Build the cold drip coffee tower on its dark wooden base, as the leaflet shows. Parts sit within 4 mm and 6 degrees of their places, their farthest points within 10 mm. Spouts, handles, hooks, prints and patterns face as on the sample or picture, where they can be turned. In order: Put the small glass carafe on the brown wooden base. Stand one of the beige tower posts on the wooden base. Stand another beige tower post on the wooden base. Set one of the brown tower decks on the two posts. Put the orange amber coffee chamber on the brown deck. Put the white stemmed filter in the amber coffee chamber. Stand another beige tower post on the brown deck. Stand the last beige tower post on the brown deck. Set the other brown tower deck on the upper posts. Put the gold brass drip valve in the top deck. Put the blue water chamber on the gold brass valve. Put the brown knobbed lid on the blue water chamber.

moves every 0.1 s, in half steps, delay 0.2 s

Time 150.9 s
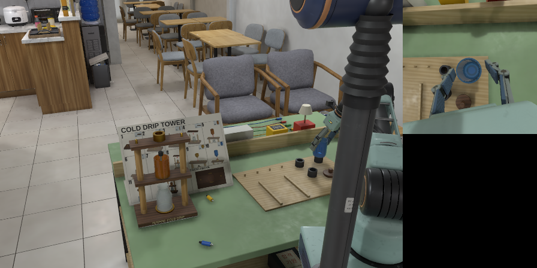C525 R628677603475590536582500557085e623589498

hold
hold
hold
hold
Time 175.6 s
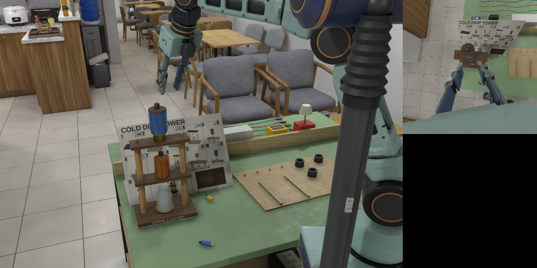C525 R477575500474590535580499560042e567533430

hold
hold
hold
hold
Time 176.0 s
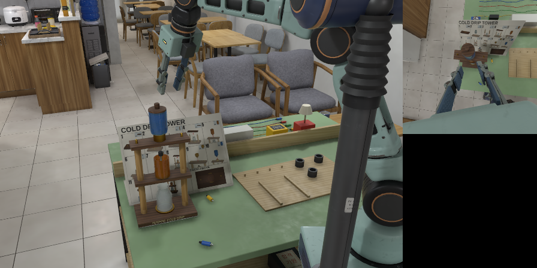C525 R477575500475590535580499560042e567533430

hold
hold
hold
hold
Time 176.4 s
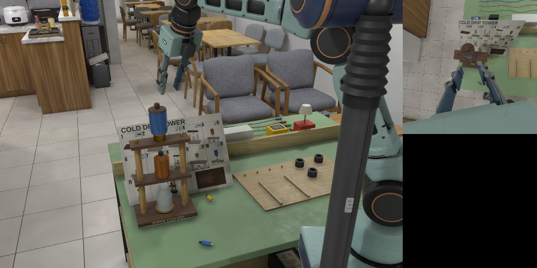C525 R477575500475590535580499560042e567533430

done
